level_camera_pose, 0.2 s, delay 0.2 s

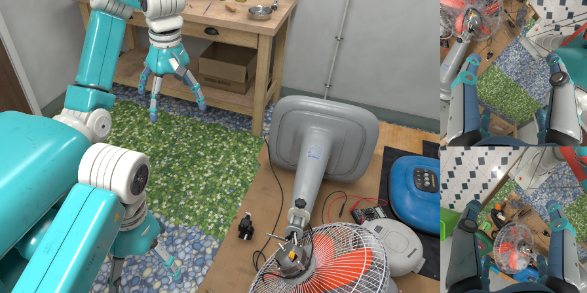R -133 550 323, 0 100 -1, 38 0 92, 126, tips 0 -73 123, 72 0 123, 0 72 123, -72 0 123. L -103 441 649, -1 100 0, -39 0 -92, 126, tips 0 73 123, 73 0 123, 0 -73 123, -73 0 123. Camera 1776, 0 67 74, 100 0 0
R467638331500600499538500592126t500500500i500500500m500500500r500500500 L474610412499600500461500408126t500500500i500500500m500500500r500500500

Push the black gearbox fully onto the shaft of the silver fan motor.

R467646331500600500538500592126 L474619412500600500461500408126
